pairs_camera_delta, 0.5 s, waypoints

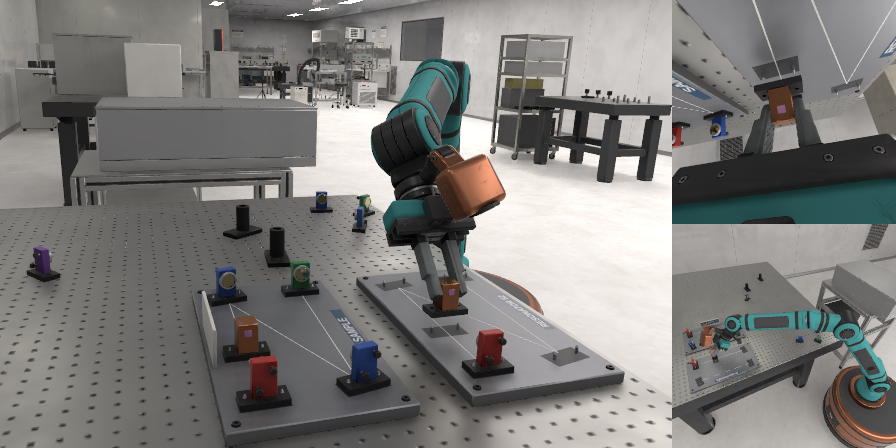R 142 82 777, 19 89 -42, 95 -6 29, 24. Base. Camera 354, 3 -96 -26

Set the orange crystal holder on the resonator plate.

position x=+0 y=+11 z=+1 grip=-23 | base forward=+0 left=+0 turn_left=+0.0
